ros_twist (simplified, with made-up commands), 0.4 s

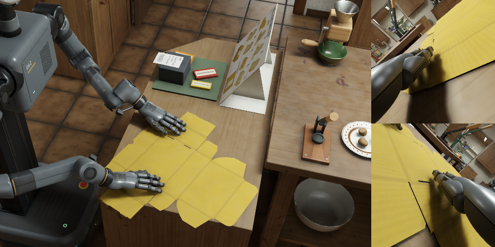R 521 -219 764, 24 7 -97, 91 33 25, 30, tips 58 103 74, 33 143 95, 6 155 100, -22 144 96. L 535 87 764, 24 -4 -97, -96 15 -25, 30, tips 58 -103 74, 33 -144 95, 6 -155 99, -22 -145 96. Base. Camera 861 -1195 2179, -12 69 -72, 98 21 4

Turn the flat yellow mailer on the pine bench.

right_twist: {linear: {x: 0.055, y: 0.004, z: -0.001}, angular: {x: 0.01, y: 0.01, z: 0.44}}
right_gripper: {position: 0.014}
right_thumb: {thumb_x: 0.000, thumb_y: 0.000, thumb_z: 0.000}
right_index: {index_x: 0.000, index_y: -0.001, index_z: 0.002}
right_middle: {middle_x: 0.000, middle_y: -0.004, middle_z: 0.005}
right_ring: {ring_x: 0.000, ring_y: 0.000, ring_z: 0.003}
left_twist: {linear: {x: -0.078, y: -0.005, z: 0.001}, angular: {x: 0.00, y: 0.00, z: 0.43}}
left_gripper: {position: 0.014}
left_thumb: {thumb_x: 0.000, thumb_y: 0.000, thumb_z: 0.000}
left_index: {index_x: 0.000, index_y: 0.001, index_z: 0.004}
left_middle: {middle_x: 0.000, middle_y: 0.002, middle_z: 0.001}
left_ring: {ring_x: -0.001, ring_y: 0.002, ring_z: 0.001}
cmd_vel: {linear: {x: 0.000, y: 0.000}, angular: {z: 0.002}}
